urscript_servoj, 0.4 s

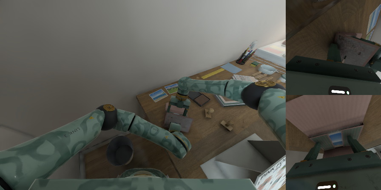R joints 84 30 -112 67 142 -92 -106, 454 -214 25, -47 15 -87, -30 -95 0, 88. L joints 66 -15 -113 85 52 -98 42, 365 -166 20, 58 -15 -80, 77 -22 60, 0. Torso joints 307. Base. Head 0 50. Camera 155 0 588, 64 0 -77, 0 -100 0
servoj([1.4717, 0.5299, -1.9582, 1.1689, 2.4805, -1.6093, -1.8435]) # right
rq_move(52) # right
servoj([1.1595, -0.2692, -1.9705, 1.4784, 0.9146, -1.7174, 0.7349]) # left
rq_move(255) # left
set_torso([0.307])
set_base([0.000, 0.000, 0.0000])
set_head([-0.0008, 0.8733])

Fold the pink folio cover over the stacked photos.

servoj([1.4665, 0.5271, -1.9592, 1.1672, 2.4791, -1.6055, -1.8442]) # right
rq_move(51) # right
servoj([1.1825, -0.2681, -1.9398, 1.4457, 0.9428, -1.6645, 0.6668]) # left
rq_move(254) # left
set_base([0.000, 0.000, -0.0001])
